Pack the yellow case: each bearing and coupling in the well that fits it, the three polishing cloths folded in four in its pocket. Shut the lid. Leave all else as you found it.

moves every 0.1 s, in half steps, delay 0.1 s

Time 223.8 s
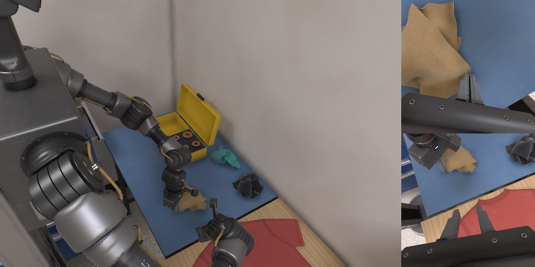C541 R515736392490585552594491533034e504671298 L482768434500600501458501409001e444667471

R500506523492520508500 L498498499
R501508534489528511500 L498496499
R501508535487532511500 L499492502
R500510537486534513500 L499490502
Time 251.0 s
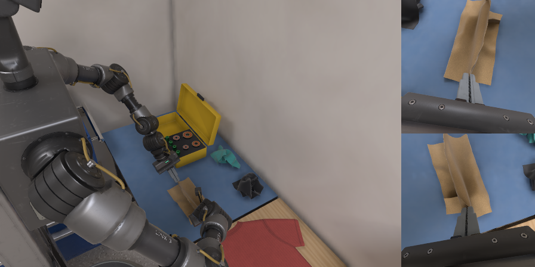C541 R509759421497585552586475545001e508677326 L481759465545585473420525445001e414657516

R472522482494500500500 L469522483505500505500
R473518484494500498500 L473518486505500505500
R479512486494500498500 L478514488
R484510489 L484508491
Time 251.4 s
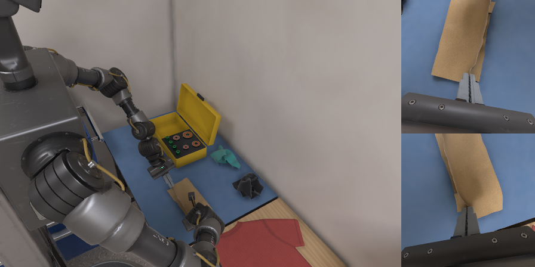C541 R503763418497587549586477546001e505679325 L475763462542588476420523445001e413660514

L491504495
hold
hold
hold
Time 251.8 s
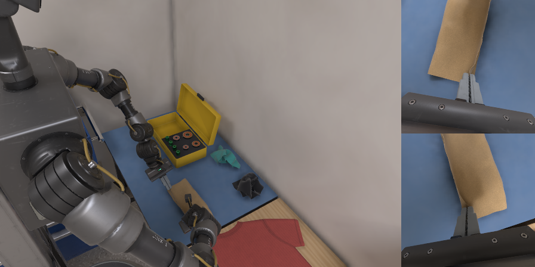C541 R501765416498588547586478546001e504680324 L473765461541588476419523445001e413661513

R501500498500500500510 L500500500501500502510
R501500498500500500509 L500500500501500502508
hold
hold
hold
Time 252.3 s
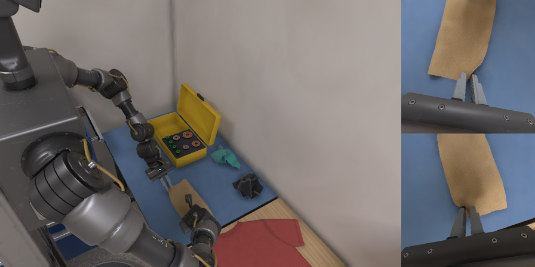C541 R502765416498588547586478546010e504680324 L473765461540588476419522445009e413661513

hold
R498498501500500500510 L500500500500500500511
hold
hold
hold
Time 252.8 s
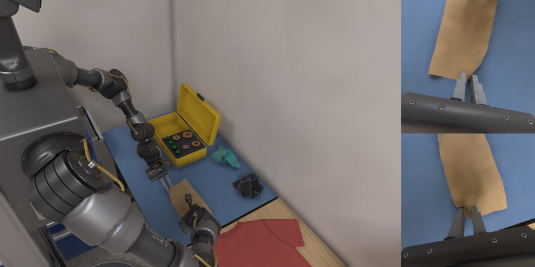C541 R501765416498588547586478546020e504680324 L473765461540589476419522445020e413661513

R500500500500500500504 L500498500500500500505
R501488496 L496488501499494504500
R502472492500500500506 L492472506499486510505e507478512
R505458489 L493462511500476516500
